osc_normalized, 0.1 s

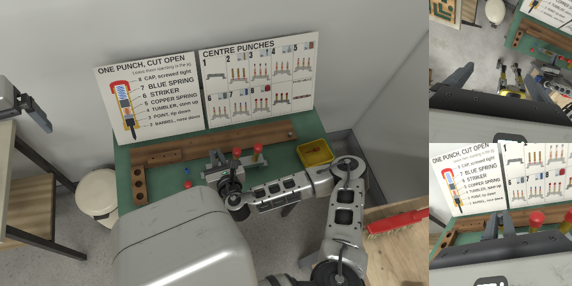R 493 -138 164, 94 -2 -34, -2 -100 0, 12. L 472 254 540, 0 0 -100, 0 -100 0, 110. Base. Camera 102 -10 1024, 44 -14 -89, -31 -95 0

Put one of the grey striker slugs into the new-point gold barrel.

[-0.004, -0.002, -0.002, -0.001, -0.052, 0.000, 0.85, 0.000, 0.000, 0.000, 0.000, 0.000, 0.000, -1.00, 0.000, 0.000, 0.000]
